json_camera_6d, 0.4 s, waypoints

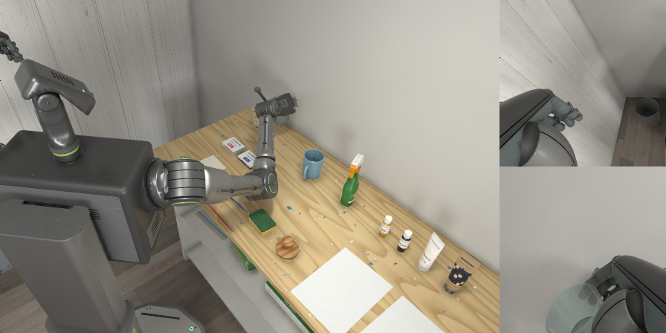R 127 -277 1757, -16 4 99, 89 -43 16, 70, tips 18 11 148, 24 98 149, 4 99 149, -15 97 145, -33 95 130. L -787 -319 1261, -1 74 68, -13 67 -73, 114, tips 18 13 147, 25 -124 148, 5 -124 149, -15 -125 145, -33 -123 122. Camera 2015, 1 -74 -68
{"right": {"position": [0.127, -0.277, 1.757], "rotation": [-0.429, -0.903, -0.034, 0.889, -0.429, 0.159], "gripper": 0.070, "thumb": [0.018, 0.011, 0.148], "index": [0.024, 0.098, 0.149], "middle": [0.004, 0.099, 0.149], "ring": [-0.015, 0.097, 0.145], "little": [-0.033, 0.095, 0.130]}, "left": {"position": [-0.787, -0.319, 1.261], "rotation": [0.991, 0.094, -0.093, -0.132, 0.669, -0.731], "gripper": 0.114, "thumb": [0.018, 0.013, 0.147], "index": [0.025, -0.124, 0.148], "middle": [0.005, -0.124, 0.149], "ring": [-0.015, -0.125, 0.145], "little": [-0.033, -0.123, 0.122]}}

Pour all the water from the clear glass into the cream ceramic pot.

{"right": {"position": [0.119, -0.283, 1.759], "rotation": [-0.496, -0.866, 0.070, 0.866, -0.486, 0.122], "gripper": 0.055, "thumb": [0.019, 0.040, 0.144], "index": [0.025, 0.083, 0.148], "middle": [0.005, 0.090, 0.148], "ring": [-0.014, 0.093, 0.144], "little": [-0.033, 0.096, 0.130]}, "left": {"position": [-0.787, -0.319, 1.261], "rotation": [0.991, 0.093, -0.093, -0.131, 0.670, -0.730], "gripper": 0.114, "thumb": [0.018, 0.013, 0.147], "index": [0.025, -0.124, 0.148], "middle": [0.005, -0.124, 0.149], "ring": [-0.015, -0.125, 0.145], "little": [-0.033, -0.123, 0.122]}}
